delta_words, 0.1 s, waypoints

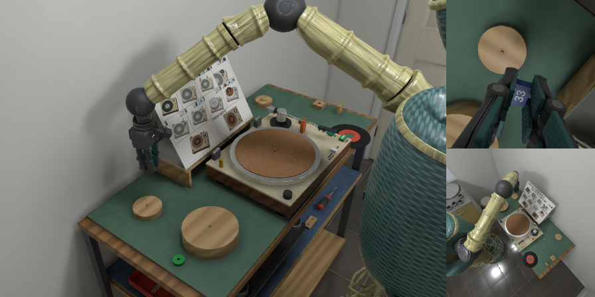R -253 855 1057, -1 100 0, 35 1 94, 17. Base. Camera 1042, -1 60 80, 100 1 0

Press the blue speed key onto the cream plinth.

R right 60 up 1 away 21 cw 10 tipright 1 close 17 B501500500
